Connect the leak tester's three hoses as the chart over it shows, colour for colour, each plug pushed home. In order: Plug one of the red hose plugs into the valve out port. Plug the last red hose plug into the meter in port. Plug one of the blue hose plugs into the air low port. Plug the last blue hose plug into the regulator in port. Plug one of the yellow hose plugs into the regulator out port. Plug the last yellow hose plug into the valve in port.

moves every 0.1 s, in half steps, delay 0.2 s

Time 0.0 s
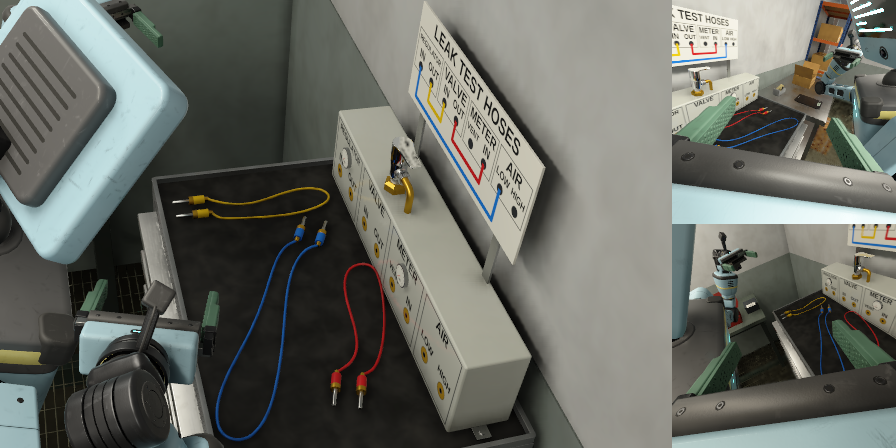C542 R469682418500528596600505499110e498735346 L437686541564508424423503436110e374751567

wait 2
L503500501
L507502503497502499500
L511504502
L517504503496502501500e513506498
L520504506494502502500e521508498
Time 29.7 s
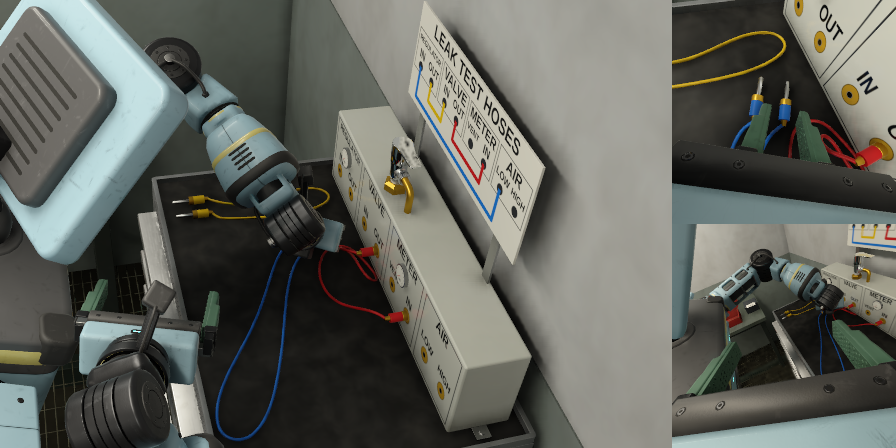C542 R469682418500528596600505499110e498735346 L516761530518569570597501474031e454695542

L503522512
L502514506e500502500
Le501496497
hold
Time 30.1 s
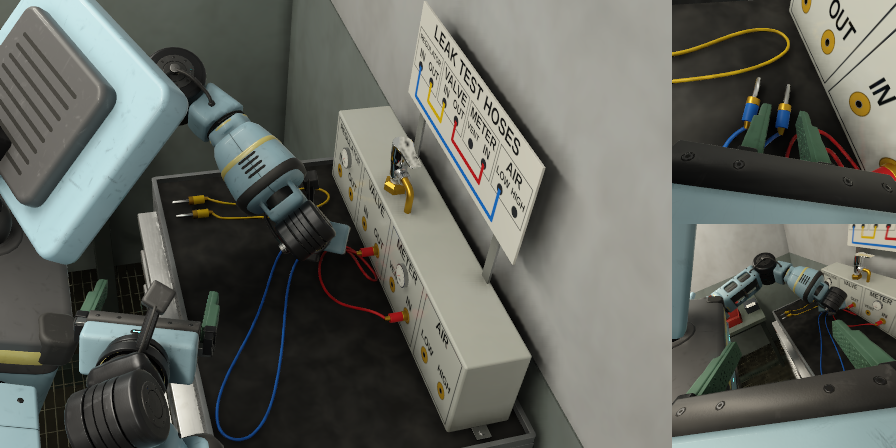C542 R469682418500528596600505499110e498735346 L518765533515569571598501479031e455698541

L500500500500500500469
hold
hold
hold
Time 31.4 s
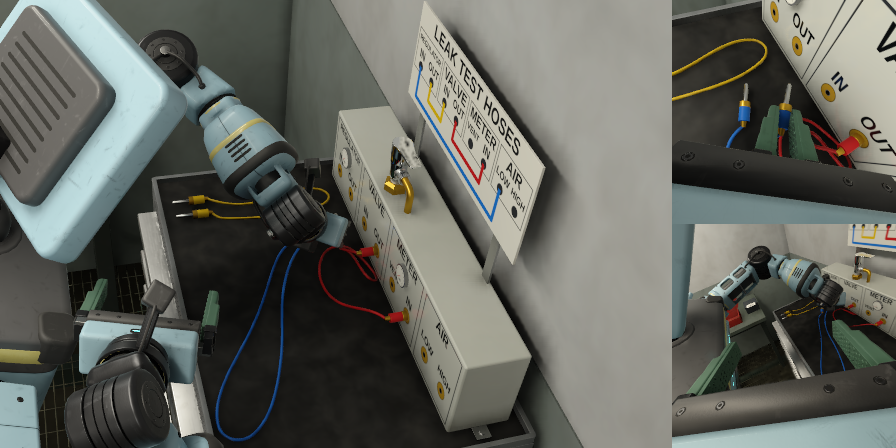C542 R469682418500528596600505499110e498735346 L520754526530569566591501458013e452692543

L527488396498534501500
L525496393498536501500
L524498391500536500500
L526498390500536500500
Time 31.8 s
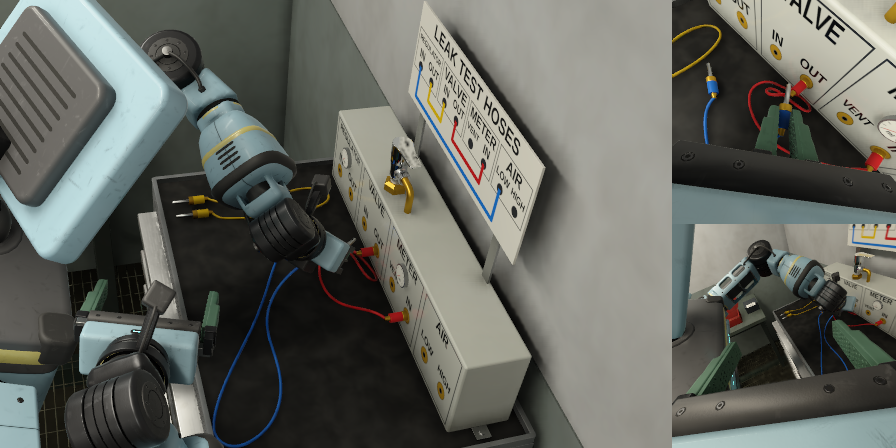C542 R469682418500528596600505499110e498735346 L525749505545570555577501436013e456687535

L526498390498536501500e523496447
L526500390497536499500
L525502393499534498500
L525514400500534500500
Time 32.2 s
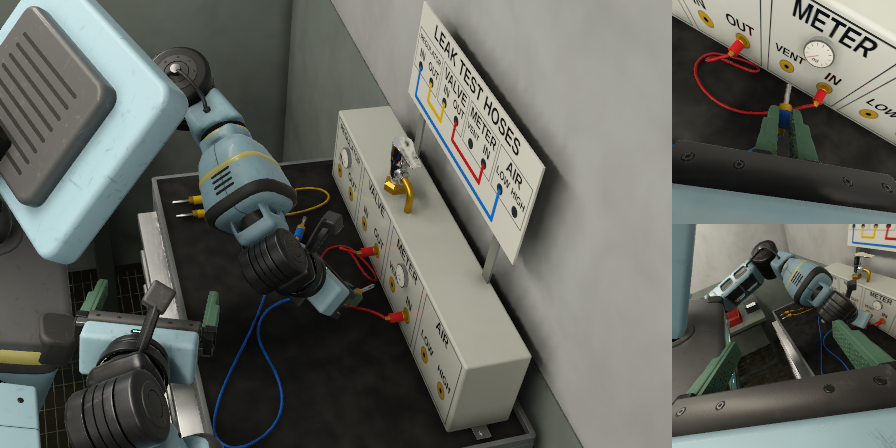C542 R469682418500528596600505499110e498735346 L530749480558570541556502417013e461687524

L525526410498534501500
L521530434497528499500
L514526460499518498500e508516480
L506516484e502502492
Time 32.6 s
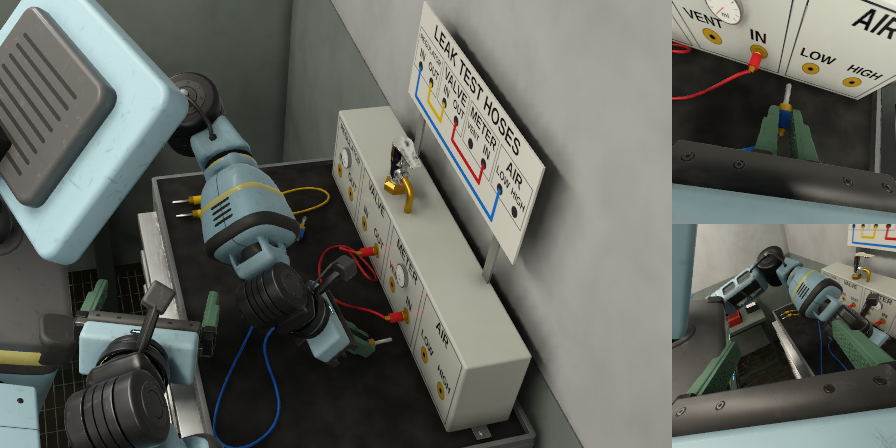C542 R469682418500528596600505499110e498735346 L535753459566571525534501406013e465690513

L502504496500502500500e501500497
hold
hold
hold
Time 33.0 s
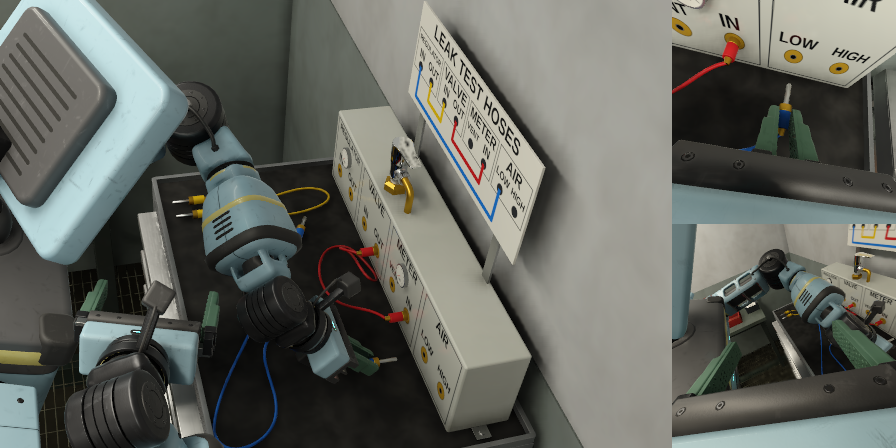C542 R469682418500528596600505499110e498735346 L537756456568571521528501404013e466692511

hold
L513502506
L527504511500502500500
L532504512
L531502511
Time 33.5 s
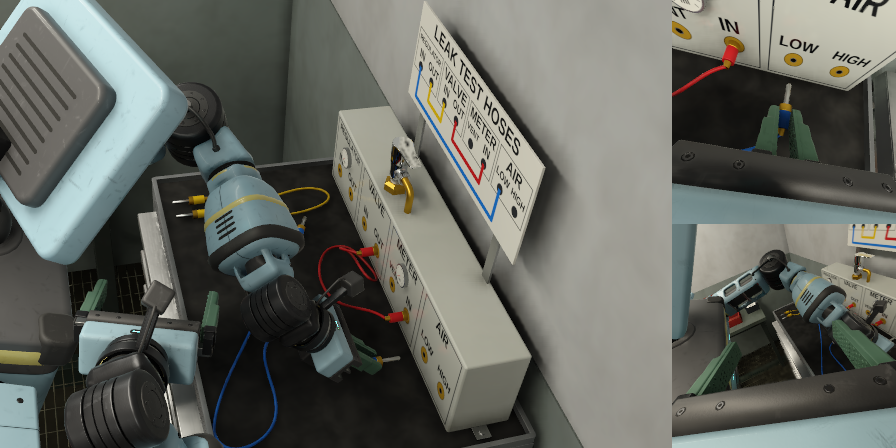C542 R469682418500528596600505499110e498735346 L538756457568571521529501404013e467693511

L527500509
L523500506
L519500504
L518500505
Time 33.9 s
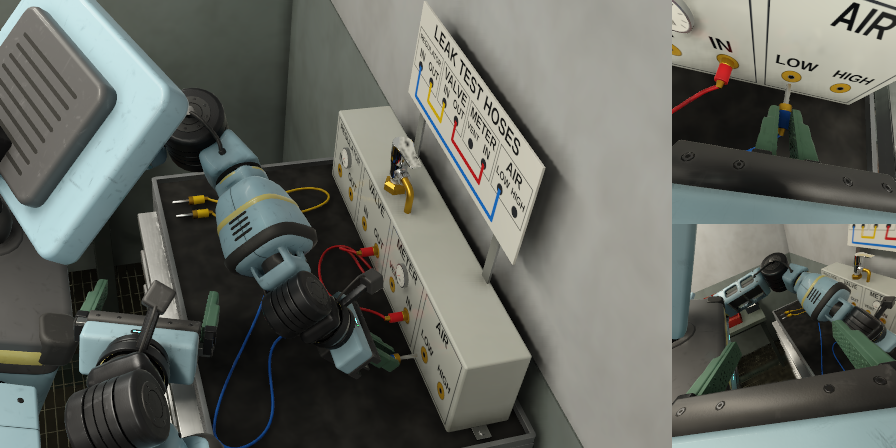C542 R469682418500528596600505499110e498735346 L544756459568571520528501404013e467695510

L519498507
L519500507
L520500508
L521498510
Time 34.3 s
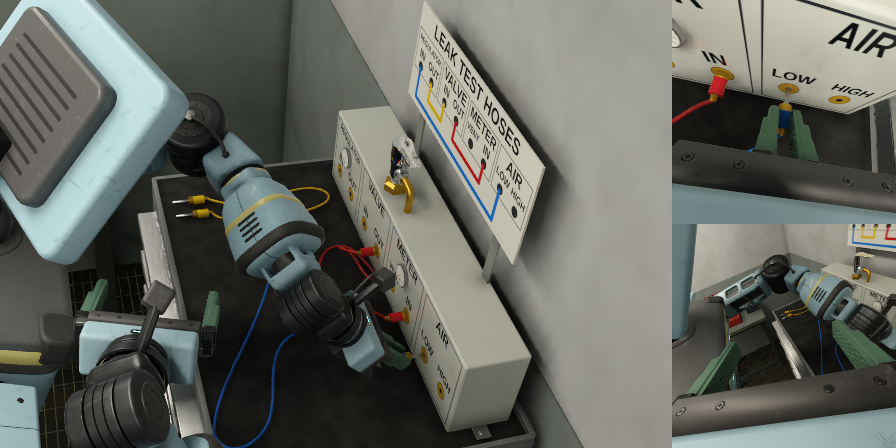C542 R469682418500528596600505499110e498735346 L549756460568571520528501404013e467696509

L525498512501500497500
L525498512
L527498516
L535498520501498494500
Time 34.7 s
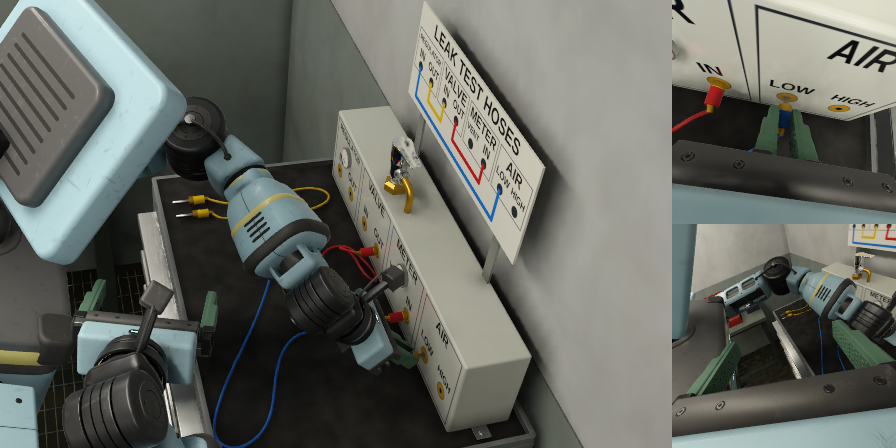C542 R469681418500528596600505499110e498735346 L552756460567571520527501404013e468698508

L541498523
L544496526
L535496525503498493500
L531496522
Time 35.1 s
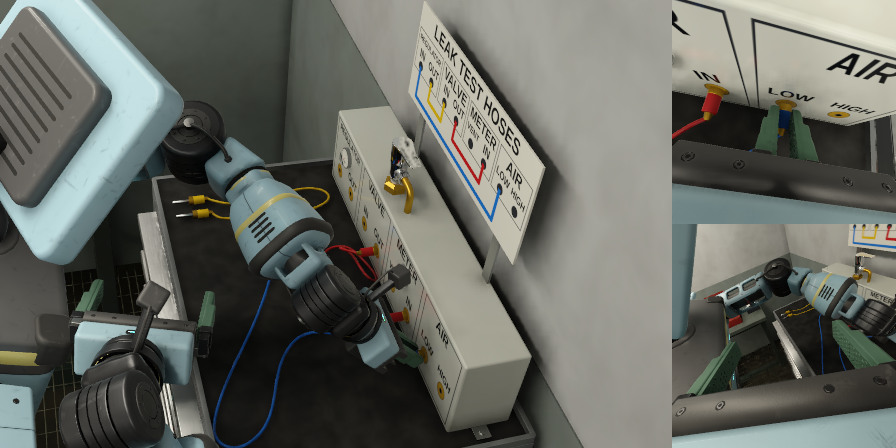C542 R468681418500528596600505499110e498735346 L554756461567572519527501404014e468699508

hold
hold
L514498510501498494500e499492498
L500500500
L496500498501500497500
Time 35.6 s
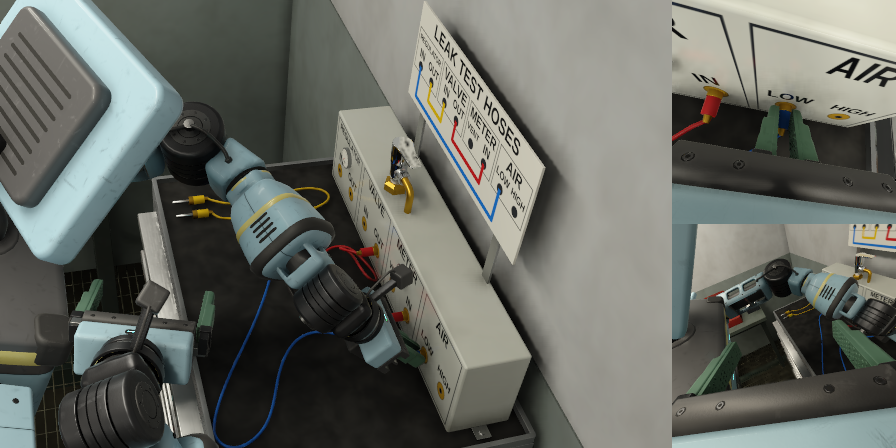C542 R468681418500528596600505499110e498735346 L554756461567572519527501404013e468699507

hold
L497500499500500500500
hold
L497500499500500500518
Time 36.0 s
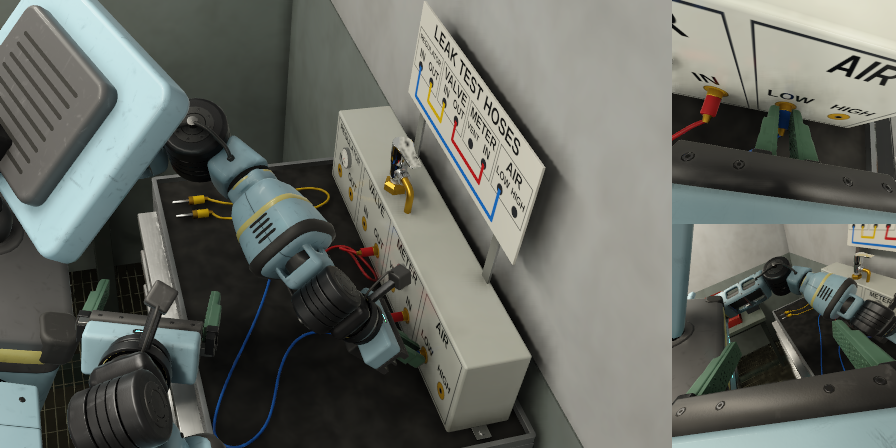C542 R470682418499528596600506499110e498735346 L554757461568571520527500404013e468698508

hold
L499498498
hold
hold
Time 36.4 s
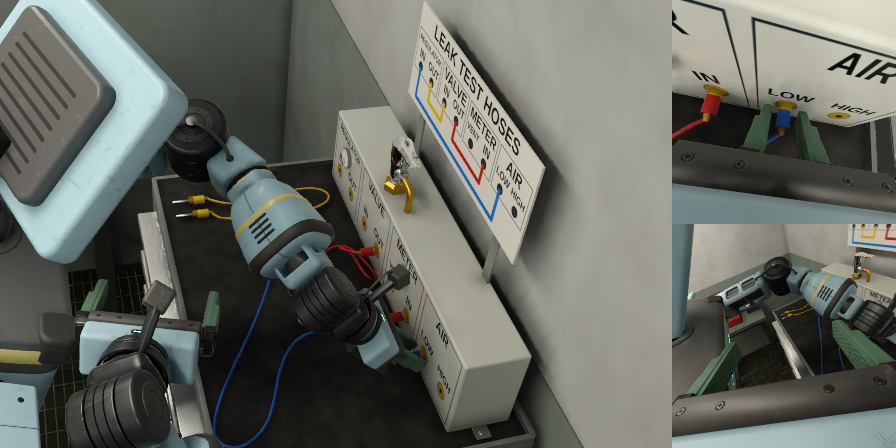C542 R469682418500528596600505499110e498735346 L554757461568571520527500404031e468698508

hold
L486484497500496500500
L472468497500490500500
L453462512500482500500
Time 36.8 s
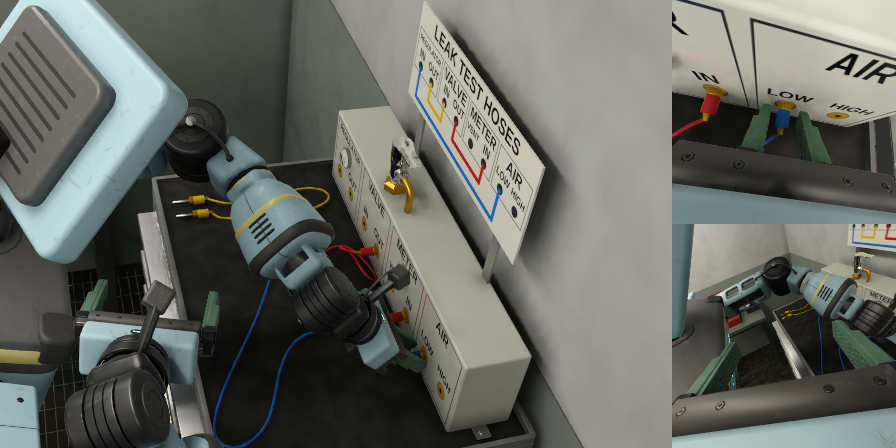C542 R469682418500528596600505499110e498735346 L554756461568571520528500404031e468698507

L438468533500476500500
L434480560498474501500
L436494581499476503500e477474560
L438502591499474503500e472476566
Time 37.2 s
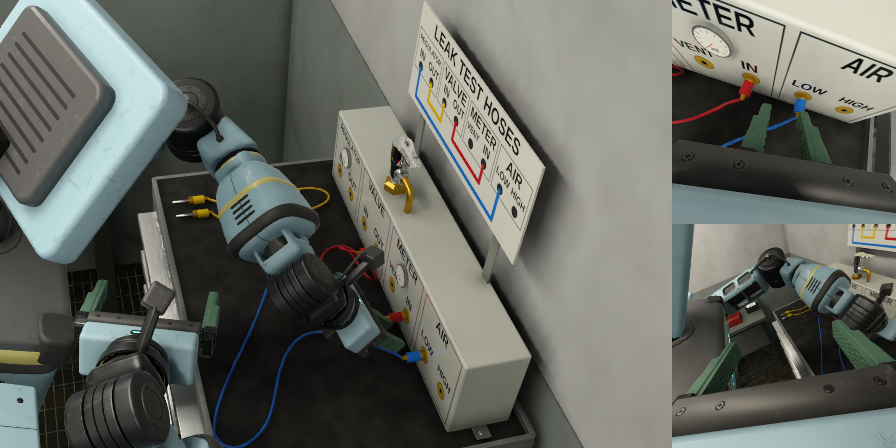C542 R469682418500528596600505499110e498735346 L543749465565570529541500409031e466691511

L436502592499474503500
L435500590500474500500
L435502590501474502500
L438502591499474503500e463490560
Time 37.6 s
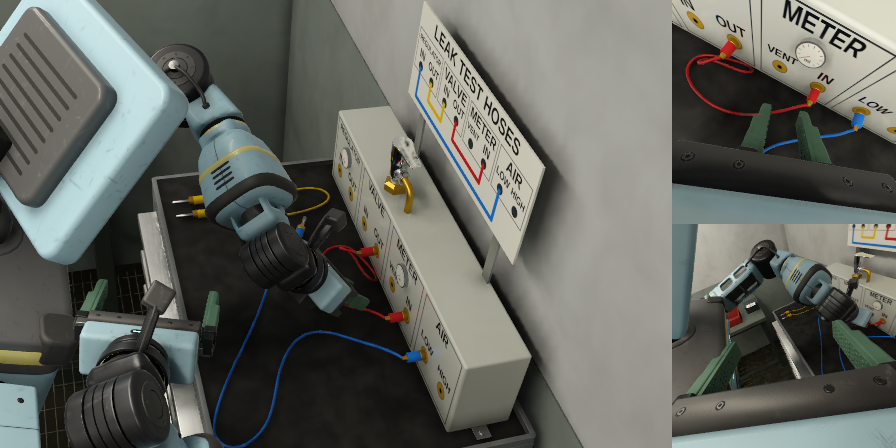C542 R469682418500528596600505499110e498735346 L529748485558571540557500418031e460686525

L438502591498474501500e458490561
L437504589500474500500e457494559
L436510588501474502500e458502556
L439520583499474503500e461508550
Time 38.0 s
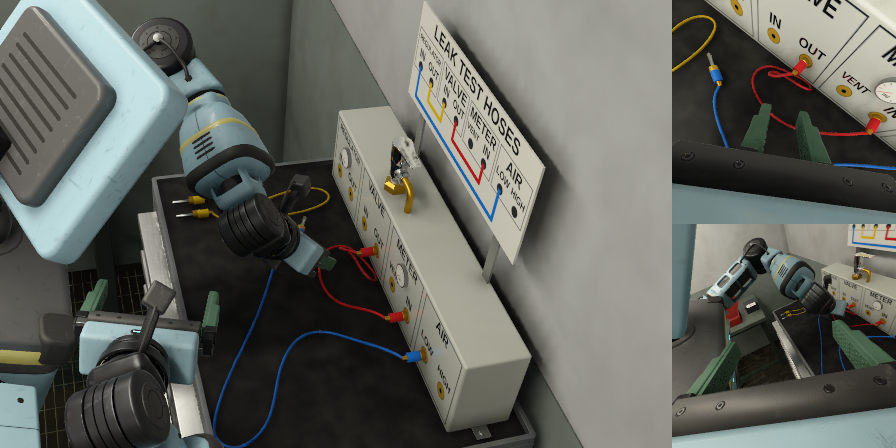C542 R469682418500528596600505499110e498735346 L516749505549571550572500430031e452684539

L446530574499476503500e465514545
L460530555501480502500e476516533
L474526534500486500500e488514518
L488514515
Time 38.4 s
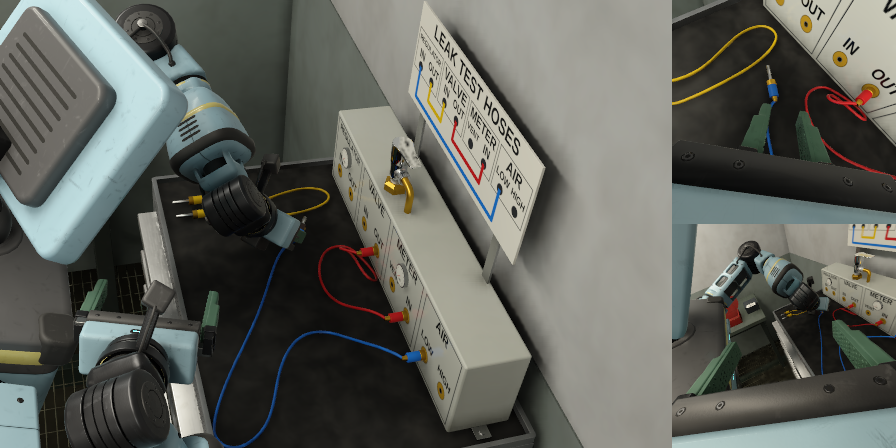C542 R469682418500528596600505499110e498735346 L505752521540572557582500443031e444686551

hold
hold
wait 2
L506504506501492502500
L512508514501484502500
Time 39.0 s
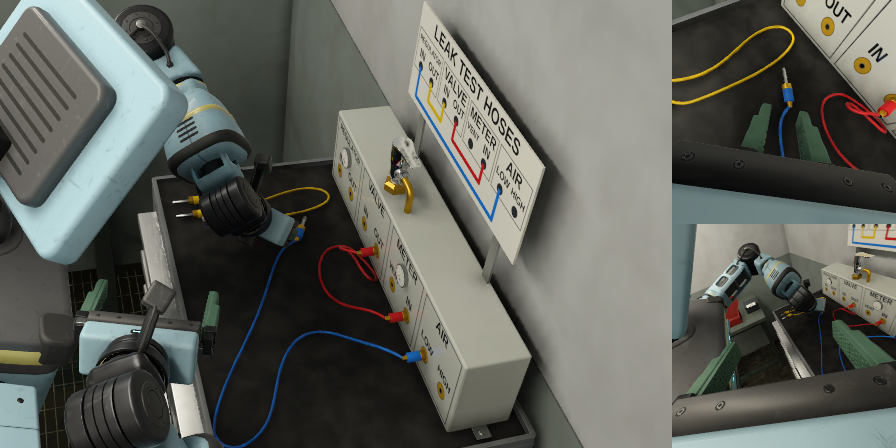C542 R469682418500528596600505499110e498735346 L501756525536572559585500448031e442688553

L518514520502476499500
L522518526502470499500
L522518526503468501500
L518518524501472502500
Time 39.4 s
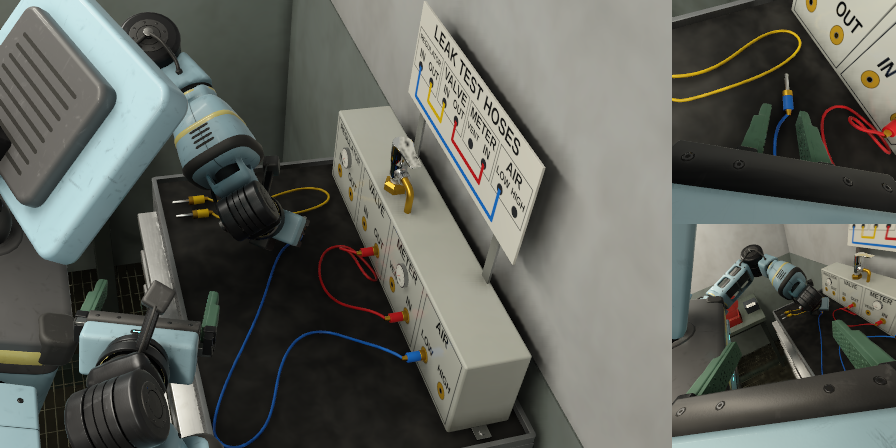C542 R469682418500528596600505499110e498735346 L504758528527571565592500460031e445690551

L512518518500482500500
L507520514500492500500
L506522513502496499500
L503522512
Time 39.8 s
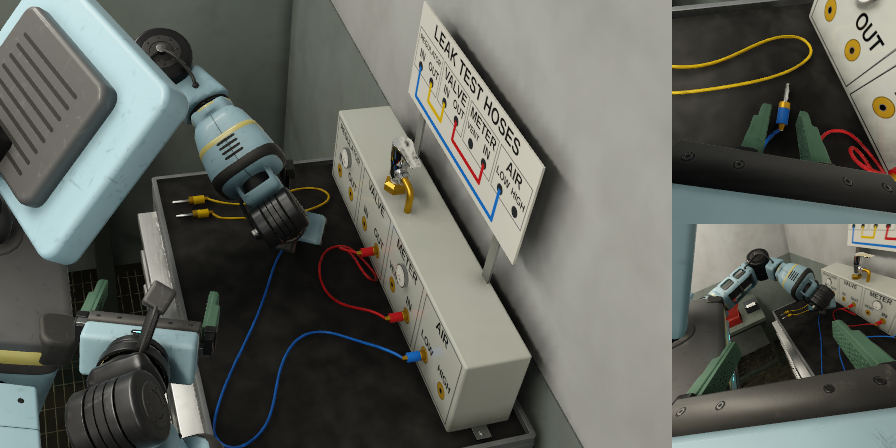C542 R469682418500528596600505499110e498735346 L508762533515571569597501477031e449694548

L502514506
hold
hold
L500500500500502500469
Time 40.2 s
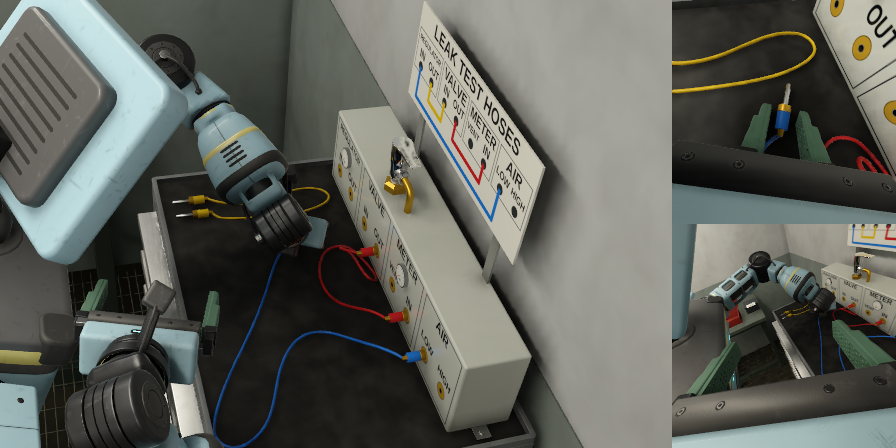C542 R469682418500528596600505499110e498735346 L509765535515570569598501478031e450696548

hold
hold
hold
hold
hold
